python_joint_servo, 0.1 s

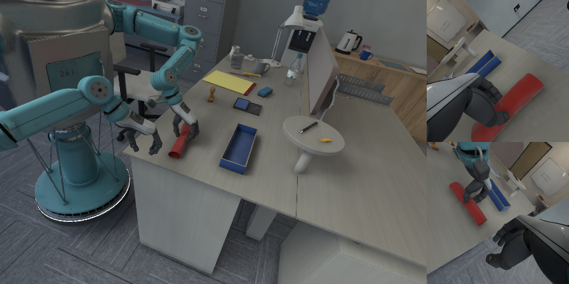R joints 77 38 -70 119 -133 75 -136, 517 -82 88, -1 0 -100, 85 53 -1, 30, tips 15 24 125, 21 70 126, 4 70 125. L joints 98 30 -102 109 45 -82 101, 545 107 35, -6 -1 -100, -97 -22 7, 29, tips 15 -25 124, 21 -69 126, 4 -68 125. Torso joints 172. Base. Camera 879 -477 561, -26 74 -62, 88 45 16
right.servo_j([1.346, 0.671, -1.217, 2.079, -2.318, 1.307, -2.376])
right.gripper.move(0.030)
right.move_thumb(0.015, 0.024, 0.125)
right.move_index(0.021, 0.070, 0.126)
right.move_middle(0.004, 0.070, 0.125)
left.servo_j([1.707, 0.515, -1.786, 1.905, 0.789, -1.426, 1.754])
left.gripper.move(0.029)
left.move_thumb(0.015, -0.025, 0.124)
left.move_index(0.021, -0.069, 0.126)
left.move_middle(0.004, -0.068, 0.125)
torso.move(0.172)
base.move(0.000, 0.000, 0.000)

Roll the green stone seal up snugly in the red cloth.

right.servo_j([1.349, 0.671, -1.215, 2.082, -2.317, 1.310, -2.375])
right.gripper.move(0.031)
right.move_index(0.021, 0.070, 0.125)
right.move_middle(0.004, 0.070, 0.126)
left.servo_j([1.681, 0.493, -1.863, 2.034, 0.569, -1.546, 1.926])
left.gripper.move(0.014)
left.move_thumb(0.015, -0.030, 0.123)
left.move_index(0.021, -0.065, 0.125)
left.move_middle(0.004, -0.066, 0.124)
torso.move(0.171)
